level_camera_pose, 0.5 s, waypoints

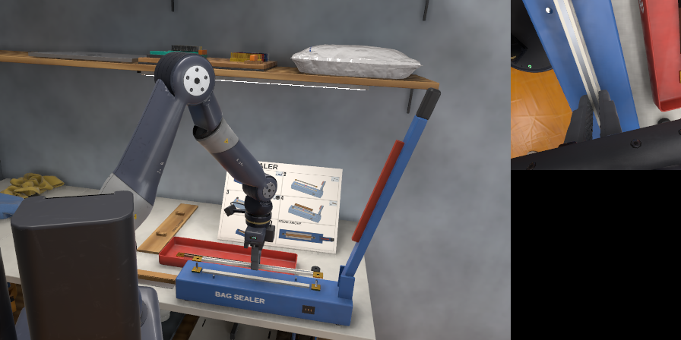R 27 565 899, 0 100 -1, 19 1 98, 11. Base. Camera 685, 1 32 95, 100 -5 0
R507641475500600499519501598011 B500500500

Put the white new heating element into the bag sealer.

R506643475498600500518501598000
